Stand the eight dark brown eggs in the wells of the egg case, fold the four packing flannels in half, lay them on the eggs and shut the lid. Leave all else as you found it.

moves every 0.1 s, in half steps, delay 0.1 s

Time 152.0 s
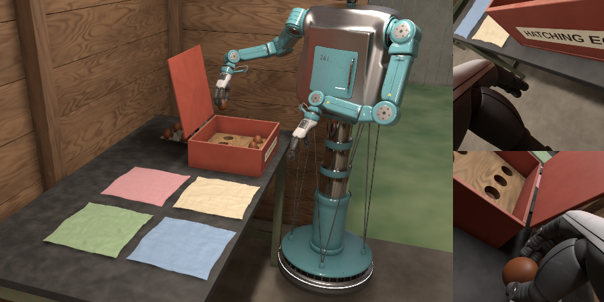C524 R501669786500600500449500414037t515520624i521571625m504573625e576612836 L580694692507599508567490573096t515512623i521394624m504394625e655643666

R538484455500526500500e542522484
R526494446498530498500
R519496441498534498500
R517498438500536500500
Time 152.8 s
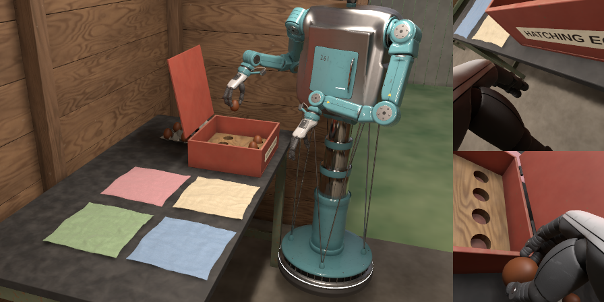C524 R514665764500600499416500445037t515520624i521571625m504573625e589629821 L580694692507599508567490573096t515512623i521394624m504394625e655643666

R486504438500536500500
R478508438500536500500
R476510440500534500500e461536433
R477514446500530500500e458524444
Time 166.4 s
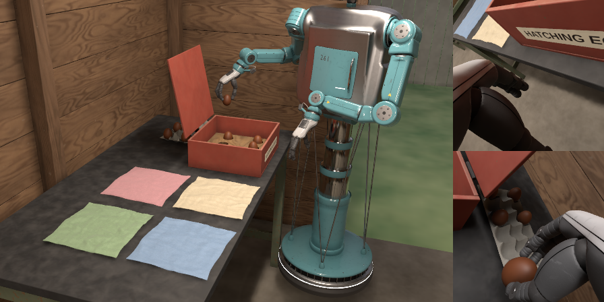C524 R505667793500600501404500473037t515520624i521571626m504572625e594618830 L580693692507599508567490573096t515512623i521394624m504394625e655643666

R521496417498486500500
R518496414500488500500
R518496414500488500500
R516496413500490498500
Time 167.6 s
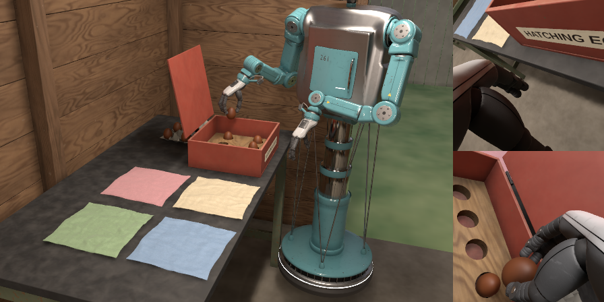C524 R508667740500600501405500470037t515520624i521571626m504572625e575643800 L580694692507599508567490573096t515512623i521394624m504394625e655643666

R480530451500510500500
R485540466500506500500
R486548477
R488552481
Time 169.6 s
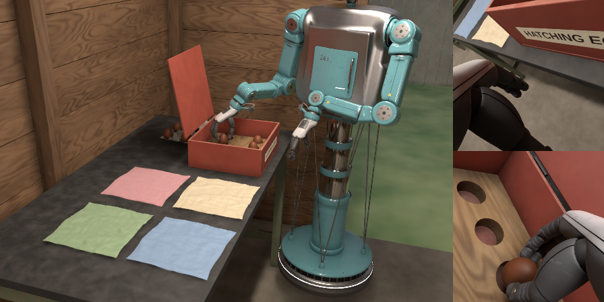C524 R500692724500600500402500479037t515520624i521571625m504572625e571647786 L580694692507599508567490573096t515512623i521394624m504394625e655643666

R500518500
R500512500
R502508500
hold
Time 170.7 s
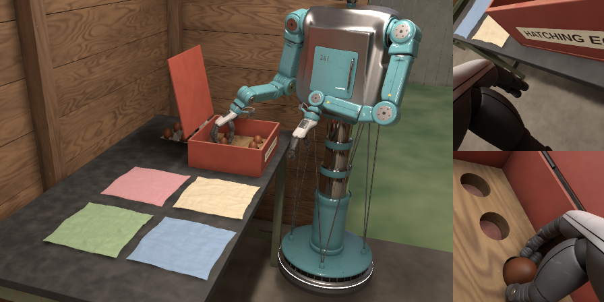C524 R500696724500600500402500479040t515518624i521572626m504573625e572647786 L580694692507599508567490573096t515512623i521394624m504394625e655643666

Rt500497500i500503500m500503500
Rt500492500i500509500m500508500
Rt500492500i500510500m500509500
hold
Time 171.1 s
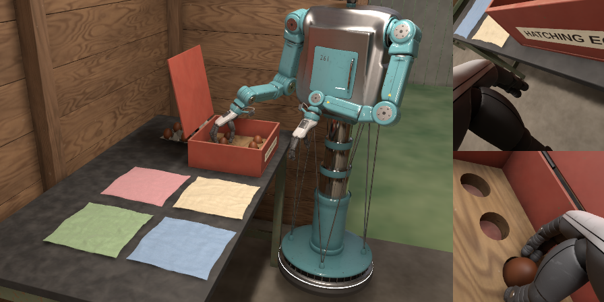C524 R500696724500600500402500479051t515513624i521578626m504579625e572647786 L580694692507599508567490573096t515512623i521394624m504394625e655643666

hold
hold
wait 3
R500490500t500499500i500502500m500502500
R500478500
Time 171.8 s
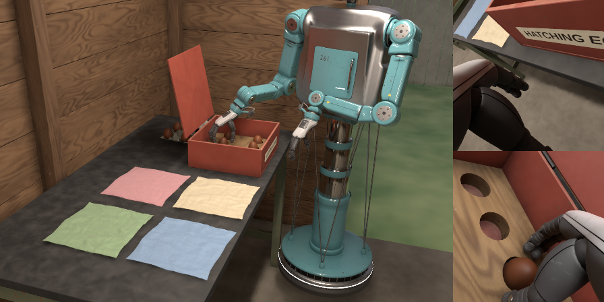C524 R500696724500600500402500479060t515509624i521584626m504584625e572647786 L580694692507599508567490573096t515512623i521394624m504394625e655643666

R500460502
R501444504
R506432511500498498500
R510426519
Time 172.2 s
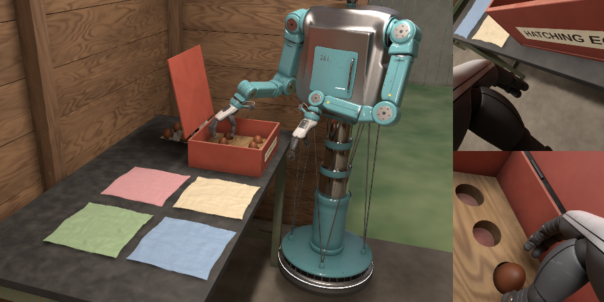C524 R500688724500600500402500479063t515508624i521586626m504586625e571647786 L580694692507599508567490573096t515512623i521394624m504394625e655643666

R516426530500498500500
R520434539500496500500
R526452552500490500500
R527472565500486500500
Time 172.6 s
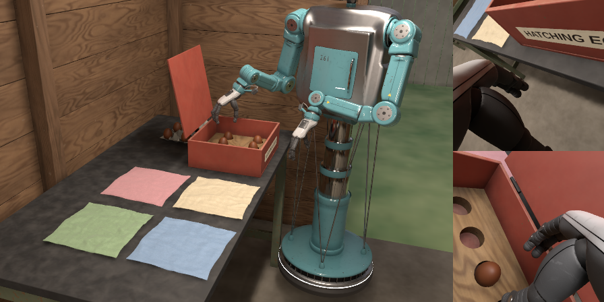C524 R504672730500600499403500477063t515508624i521586626m504586625e571645792 L580694692507599508567490573096t515512623i521394624m504394625e655643666

R531486576502482500500
R532496582502478498500
R530502582500476498500
R526502581500476500500e540430594
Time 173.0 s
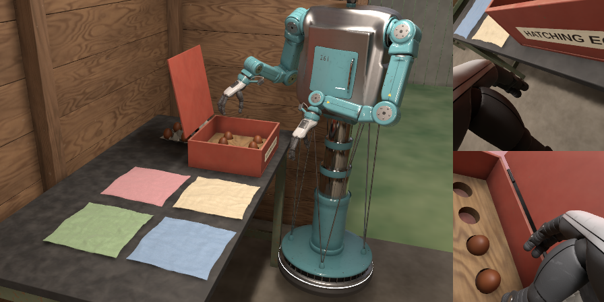C524 R510668746500600500407500464063t515508624i521586626m504586625e578638810 L580694692507599508567490573096t515512623i521394624m504394625e655643666

R515502575500474500500
R504504568500470500500
R493504564500468500500
R487504561500466500500e491432551
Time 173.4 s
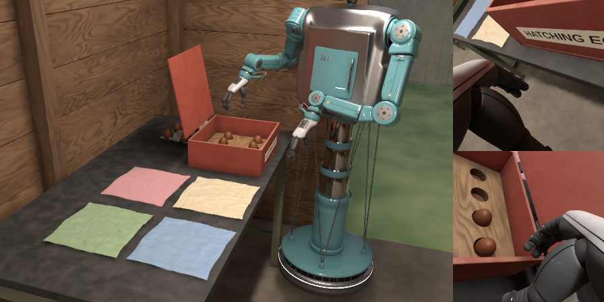C524 R514669762500600500416500446063t515508624i521586626m504586625e584623828 L580694692507599508567490573096t515512623i521394624m504394625e655643666

R486504558500466498500e495454532
R486506558500466498500e498470518
R482506556500468500500e496486507
R477508552500468500500e492504498
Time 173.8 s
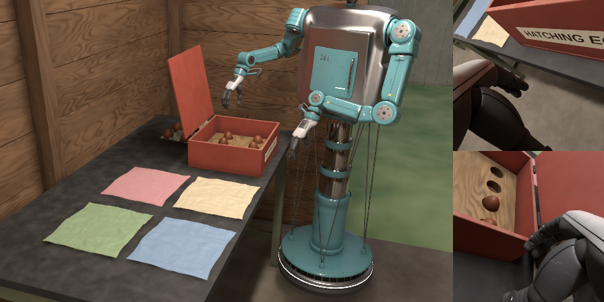C524 R511669775501600500432501427063t515508624i521586626m504586625e582611836 L580694692507599508567490573096t515512623i521394624m504394625e655643666

R460512543498472500500e473516490
R444518533498476500500e449512491
R431524527500482500500
R422528523502484500500
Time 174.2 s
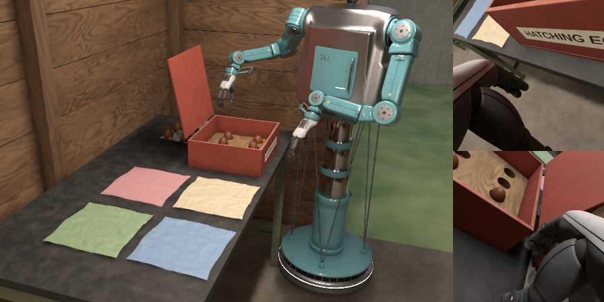C524 R502672785501600499449500414063t515508624i521586626m504586625e576613835 L580694692507599508567490573096t515512623i521394624m504394625e655643666

R419530518502486500500
R418530513502488500500
R424526501500490500500
R434522482500492502500
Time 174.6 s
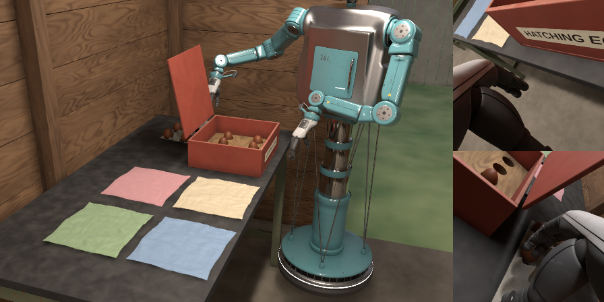C524 R485678789501600500458500409063t515508624i521586626m504586625e558615830 L580694692507599508567490573096t515512623i521394624m504394625e655643666

R446518456
R454516435
R460514426502500500500
R464516429
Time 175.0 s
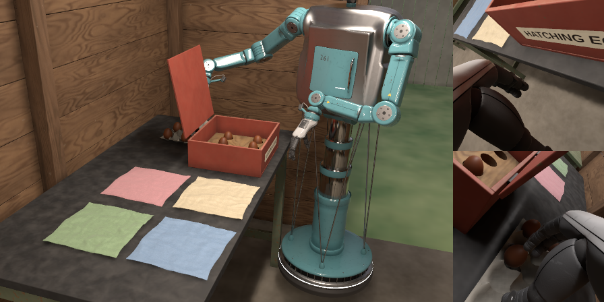C524 R473683780501600499462500408063t515508624i521586626m504586625e545617821 L580694692507599508567490573096t515512623i521394624m504394625e655643666

R473520445
R483528464
R493534482
R497538493
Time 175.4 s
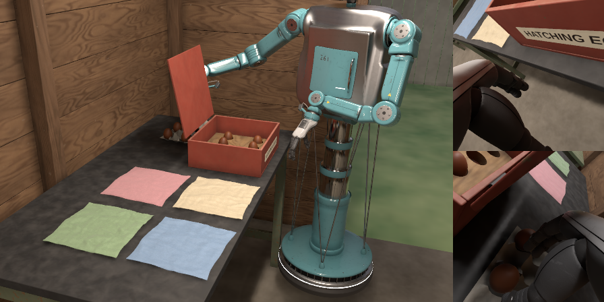C524 R467687768501600500462501408063t515508624i521586626m504586625e538620812 L580694692507599508567490573096t515512623i521394624m504394625e655643666

R500540498
R500536500
R502528500
R500516500
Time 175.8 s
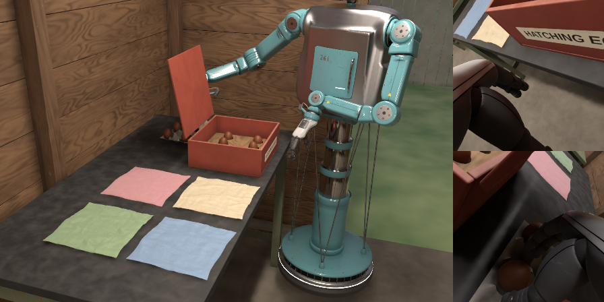C524 R466695768501600500462500408063t515508624i521586626m504586625e537623807 L580694692507599508567490573096t515512623i521394624m504394625e655643666

R500508502
hold
R500500500
hold
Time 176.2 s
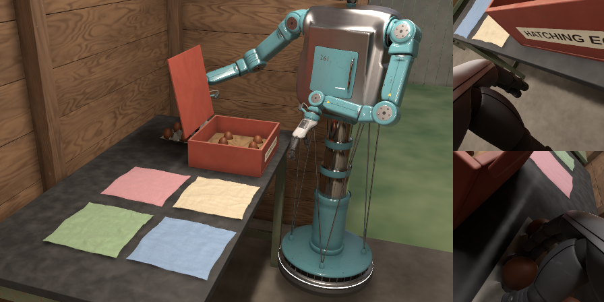C524 R467698768500600500462500408063t515508624i521586626m504586625e537624805 L580694692507599508567490573096t515512623i521394624m504394625e655643666

Rt500503500i500498500m500497500
R502500500t500505500i500496500m500495500
R504500499i500496500m500495500
Rt500505500i500496500m500495500
Rt500504500i500495500m500495500
Rt500504500i500495500m500495500
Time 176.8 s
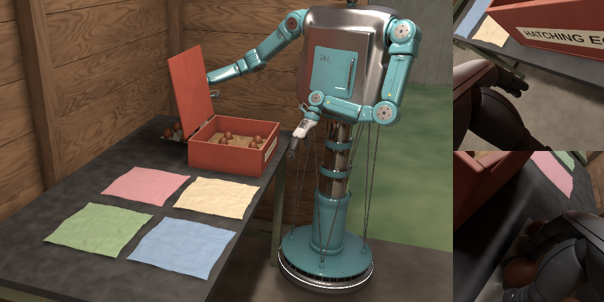C524 R467698767500600500462500408054t515513624i521582626m504581625e537624806 L580694692507599508567490573096t515512623i521394624m504394625e655643666

Rt500504500i500495500m500495500
Rt500504500i500495500m500495500
Rt500504500i500495500m500495500
Rt500504500i500494500m500495500
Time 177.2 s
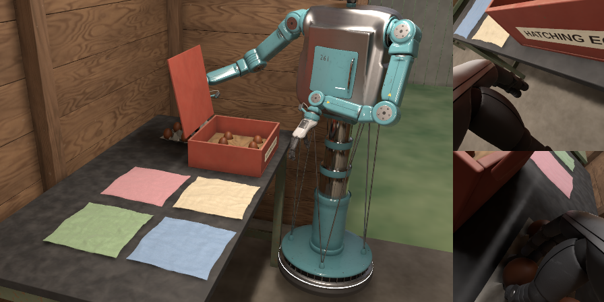C524 R467698768500600500462500408043t515517624i521576626m504574625e537624806 L580694692507599508567490573096t515512623i521394624m504394625e655643666

Rt500499500i500494500m499500500
Ri500494500
Rt500504499i500498499m500498499
Rt501509499i500497499m500496499
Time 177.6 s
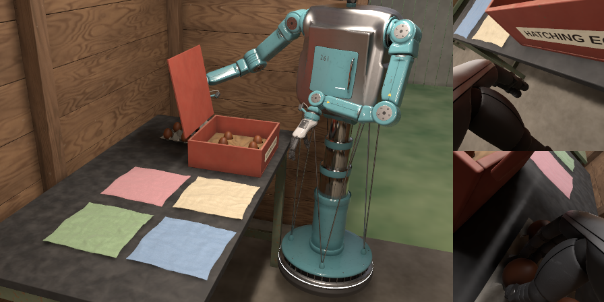C524 R467698767500600500462500408040t515517625i521570626m504573626e537624806 L580694692507599508567490573096t515512623i521394624m504394625e655643666

hold
Ri500496499
hold
R500498500
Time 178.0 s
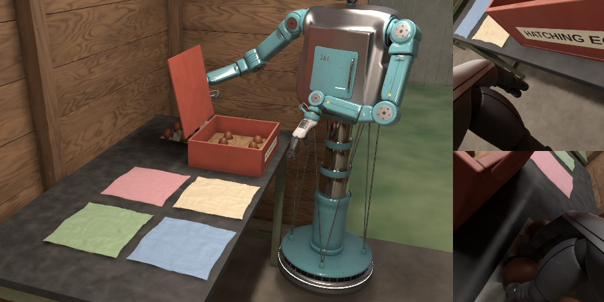C524 R467698768500600500462500408037t515519624i521571625m504572625e537624806 L580694692507599508567490573096t515512623i521394624m504394625e655643666

R500492500
R500480502
R500464502
R500452502
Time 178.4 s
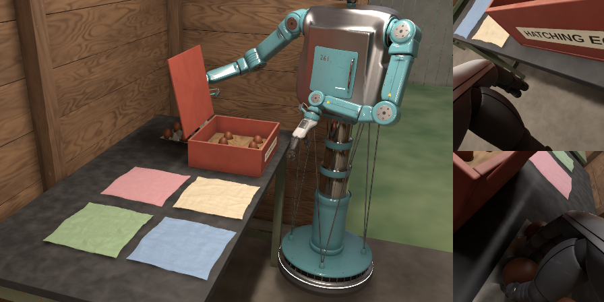C524 R467695768500600500462500408037t515519624i521570625m504572625e538623807 L580694692507599508567490573096t515512623i521394624m504394625e655643666

R504448511t500509499i500495499m501496499
R511450525t500510498
R520456543t500511498i499494499
R530464561
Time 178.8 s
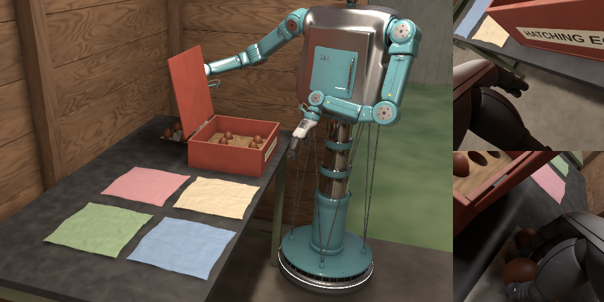C524 R469684771500600500462500408037t515519624i521570625m504572625e539619815 L580694692507599508567490573096t515512623i521394624m504394625e655643666

R538470573m500495499
R542474572
R549474557500502500500
R558472537500506500500e564482544
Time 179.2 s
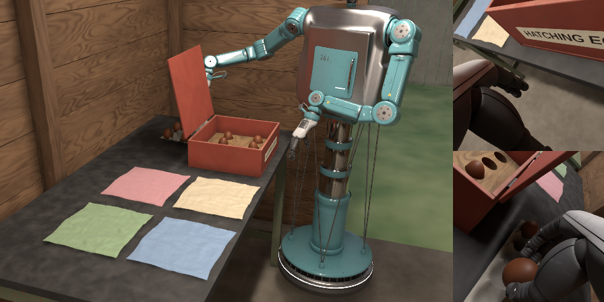C524 R477677786500600500461500408037t515520624i521570625m504572626e549615825 L580694692507599508567490573096t515512623i521394624m504394625e655643666

R569470512500510500500
R579470492500512500500
R585470483500514500500
R584470479500514498500e587506512
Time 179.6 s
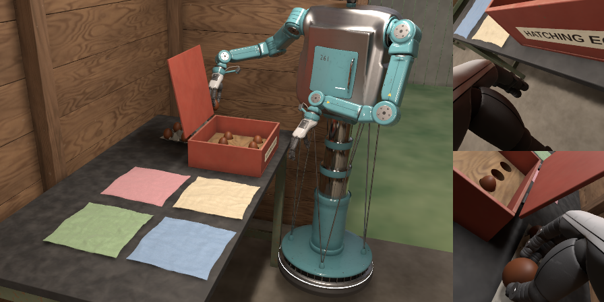C524 R492671788499600500454500411037t515520624i521570625m504572626e564612834 L580694692507599508567490573096t515512623i521394624m504394625e655643666

R578474471498514498500e583522495
R568478459498516500500e574534481
R553486442500518500500e554544468
R536492426500520498500e528548463
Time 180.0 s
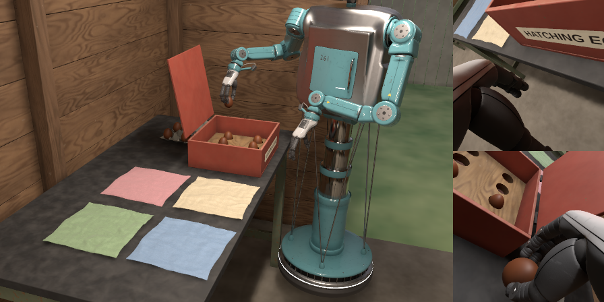C524 R508666781499600500444500417037t515520624i521570625m504572626e582615834 L580694692507599508567490573096t515512623i521394624m504394625e655643666

R526496415498522498500
R523498411498522500500
R519498410500520500500e488544459
R515498409500516500500e479546453
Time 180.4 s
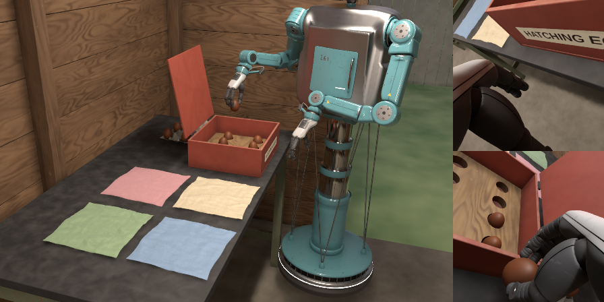C524 R514665763500600500432500427037t515520624i521570625m504572626e586626825 L580694692507599508567490573096t515512623i521394624m504394625e655643666

R513502409500514500500e477550442
R513504409500512500500
R511502408500512500500
R511504408498512500500
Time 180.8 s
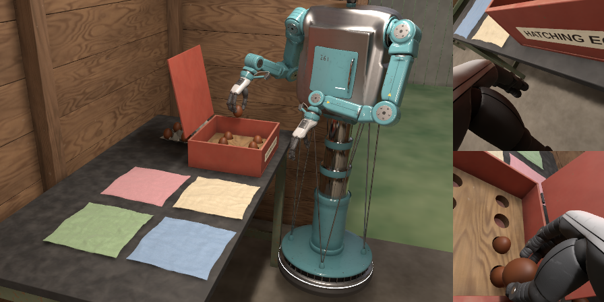C524 R517666743500600500424500435037t515520624i521570625m504572626e582636813 L580694692507599508567490573096t515512623i521394624m504394625e655643666

R512510411500514500500
R516516411500518500500e494532421
R520524414500522500500e482520439
R521530417500526500500e471514451
